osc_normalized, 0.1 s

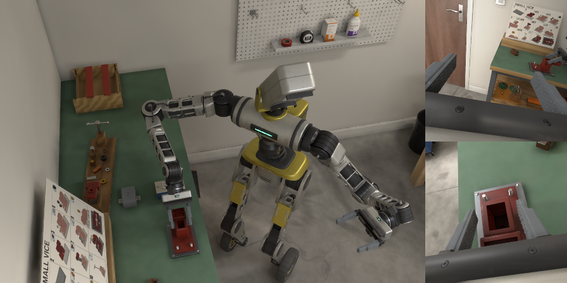R 510 -119 83, 53 56 -64, 72 -69 0, 58. L 327 445 250, 82 -57 -7, -58 -81 -4, 110. Base. Camera 1241 494 1497, -59 -38 -71, -55 84 0

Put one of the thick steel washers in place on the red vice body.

[-0.002, -0.019, 0.074, 0.006, 0.004, -0.014, -0.05, 0.000, 0.000, 0.000, 0.000, 0.000, 0.000, -1.00, 0.000, 0.000, 0.000]
